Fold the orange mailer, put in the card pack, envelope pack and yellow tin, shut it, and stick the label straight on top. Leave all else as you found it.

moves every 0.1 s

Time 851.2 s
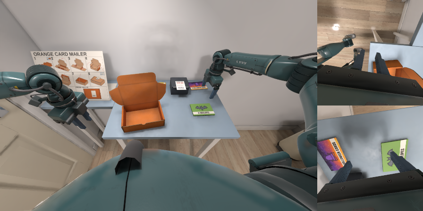C548 R573614378500600501512501401107e600543310 L423601310500600500515500599030e372530258 E489549

B553486501
B556485501
B553485500
B545487500
B533491500
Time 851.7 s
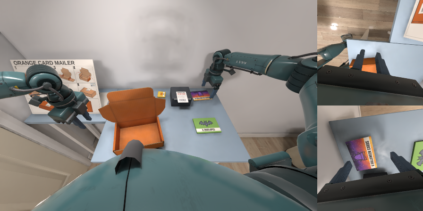C549 R573615377500600500512500401107e600543308 L423601310500600500515501599030e372529257 E489549

B517495500
hold
hold
hold
hold
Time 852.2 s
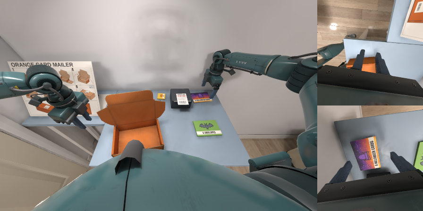C549 R573615377500600500512500401107e600543309 L423601310500600500515500599030e372530257 E489549

hold
hold
R499502500
R495511504500501500500
R491522508
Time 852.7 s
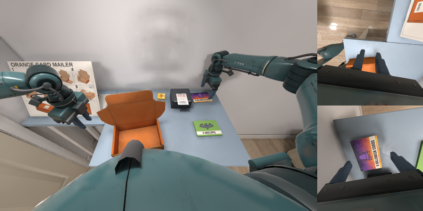C549 R572618378500600500511500401107e599544310 L423601310500600500515500599030e372530257 E489549

R492528508500501500500
R494530505
R498527502
R499522501500500500487
R500513501
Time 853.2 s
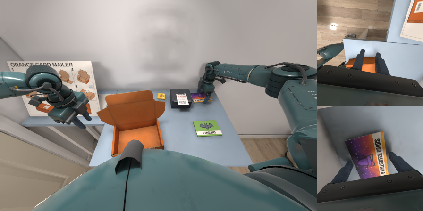C549 R570632380500600500510500401097e593551313 L423601310500600500515500599030e372530257 E489549

R500505500
hold
hold
hold
R500500500500500500496
hold
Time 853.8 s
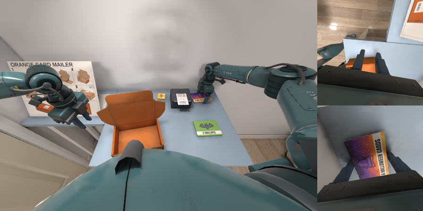C549 R570632380500600500510500401094e593552313 L423601310500600500515500599030e372530257 E489549

R500500500500500500496
hold
R500500500500500500496
hold
R500497500
R500482500
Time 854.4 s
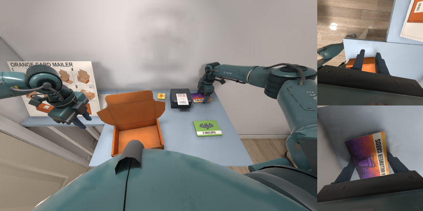C549 R570632380500600500510500401087e593551313 L423601310500600500515500599030e372530257 E489549

R500464500500500500496
R500452500
R499452497
R494462487
R489475475
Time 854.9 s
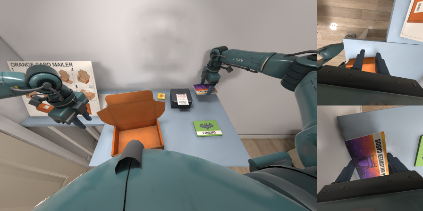C549 R569611378500600500511500401087e599542310 L423601310500600500515500599030e372530257 E489549

R485488463
R481496454500499501500e524492479
R479500449
R478500447499499501500
R478499446
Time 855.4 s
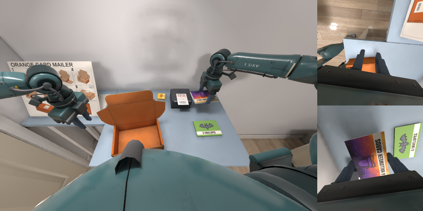C549 R560607354500600501512501401087e610539300 L423601310500600500515500599030e372530257 E489549

R478499446499499500500
R477499446
R477499446499499501500
R477499448499499501500
R474499450e497496503
